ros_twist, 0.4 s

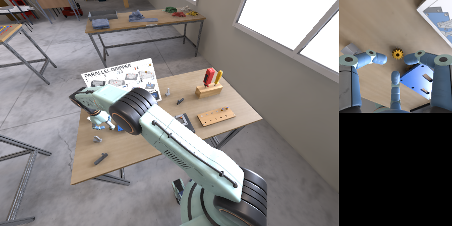R 490 436 39, -1 0 -100, 22 -97 0, 37, tips 0 -27 133, 23 13 132, -23 13 133. Base. Camera 42 187 658, 55 -19 -81, -32 -95 0

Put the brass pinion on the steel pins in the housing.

twist: {linear: {x: 0.001, y: 0.005, z: -0.014}, angular: {x: 0.00, y: 0.00, z: 0.00}}
gripper: {position: 0.037}
thumb: {thumb_x: 0.000, thumb_y: 0.000, thumb_z: 0.000}
index: {index_x: 0.000, index_y: 0.000, index_z: 0.000}
middle: {middle_x: 0.000, middle_y: 0.000, middle_z: 0.000}
cmd_vel: {linear: {x: 0.000, y: 0.000}, angular: {z: 0.000}}
